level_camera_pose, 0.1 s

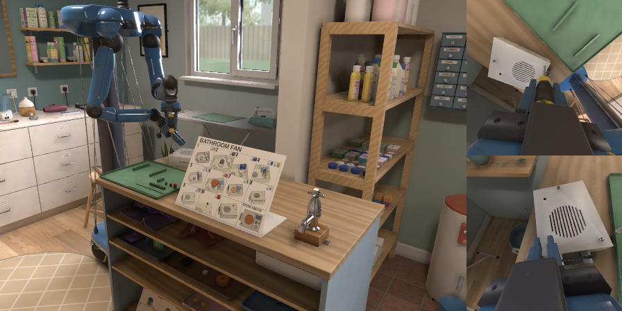R -284 548 1962, 72 66 -23, -30 0 -95, 14. L -319 416 1839, 0 100 -1, -100 0 6, 33. Base. Camera 639, 1 30 95, 100 -2 0
R429637740572566477470500405014 L420604710500600499400500506033 B500500500

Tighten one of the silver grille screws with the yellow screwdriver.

R429638740 L420606711500600499400500506000
